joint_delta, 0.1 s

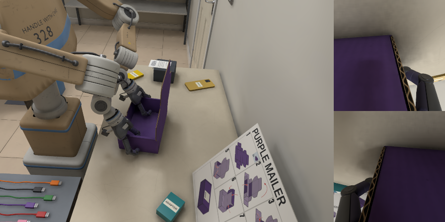R joints 72 -7 -130 89 -70 -50 113, 376 -128 10, 56 -14 -82, 13 99 -8, 5, tips 0 -17 129, 0 5 130. L joints 60 8 -107 87 -53 -64 60, 404 94 8, 58 2 -82, 9 99 9, 5, tips 0 12 130, 0 -10 130. Torso joints 586. Base. Camera 450 -689 702, 2 75 -66, 100 2 6

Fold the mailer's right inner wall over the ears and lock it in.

R509537504493613486338495t500507498i500487493 L487524516513492482528495t500491493i500510494 B500500500
